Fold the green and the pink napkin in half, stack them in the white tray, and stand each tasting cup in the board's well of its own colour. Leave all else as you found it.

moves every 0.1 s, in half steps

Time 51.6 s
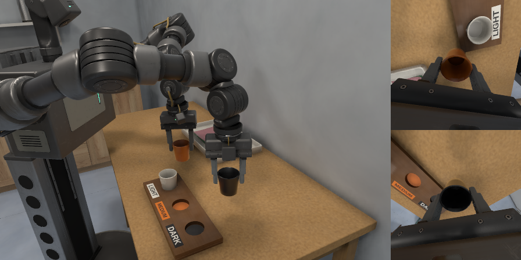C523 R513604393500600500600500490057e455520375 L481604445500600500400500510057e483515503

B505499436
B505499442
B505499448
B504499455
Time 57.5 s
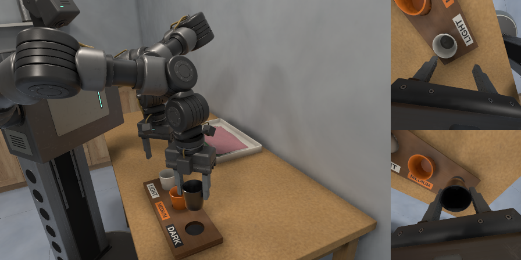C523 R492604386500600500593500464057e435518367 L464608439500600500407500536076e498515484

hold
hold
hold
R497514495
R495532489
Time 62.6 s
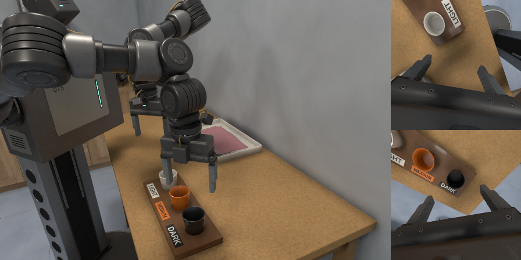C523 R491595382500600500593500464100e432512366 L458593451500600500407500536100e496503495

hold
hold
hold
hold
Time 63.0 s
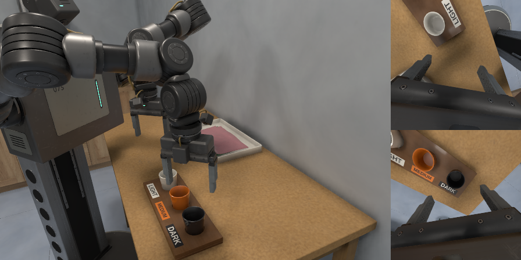C523 R491595382500600500593500464100e432512366 L458593451500600500407500536100e496503495

done
